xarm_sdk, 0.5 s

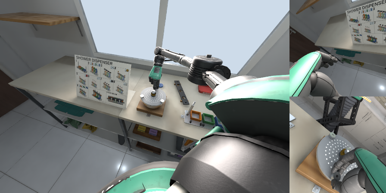R 479 -396 111, 1 -1 -100, -67 74 -1, 12, tips 13 33 123, 24 57 125, 6 62 125, -10 43 56, -22 41 51. L 380 197 391, 0 0 -100, -100 0 0, 96, tips 15 12 123, 21 -106 124, 4 -106 125, -13 -107 122, -28 -104 102. Base. Head -32 45. Camera 82 -42 555, 58 -37 -72, -53 -85 2
right.set_servo_cartesian([479.4, -396.2, 110.9, -179.3, 0.1, -137.7])
right.set_gripper_position(105)
right.move_thumb(13.1, 32.6, 123.5)
right.move_index(24.4, 56.9, 124.6)
right.move_middle(5.9, 62.0, 125.1)
right.move_ring(-9.8, 42.7, 55.7)
right.move_little(-21.6, 41.4, 50.9)
left.set_servo_cartesian([380.0, 197.0, 391.2, -179.9, 0.0, -90.0])
left.set_gripper_position(850)
left.move_thumb(15.1, 12.0, 123.1)
left.move_index(21.1, -105.7, 124.2)
left.move_middle(4.0, -106.2, 125.3)
left.move_ring(-12.5, -106.9, 121.6)
left.move_little(-28.1, -104.4, 102.2)
base.move(0.0, 0.0, 0.0)
head.move(-31.9, 45.0)

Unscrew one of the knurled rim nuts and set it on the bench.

right.set_servo_cartesian([481.2, -397.2, 111.8, -179.6, -0.9, -104.6])
right.set_gripper_position(4)
right.move_thumb(14.2, 47.6, 118.5)
right.move_index(21.6, 48.5, 121.9)
right.move_middle(5.8, 50.9, 120.6)
right.move_ring(-10.0, 42.5, 55.7)
right.move_little(-21.0, 40.6, 51.7)
left.set_servo_cartesian([380.4, 196.3, 391.1, -180.0, 0.0, -90.0])
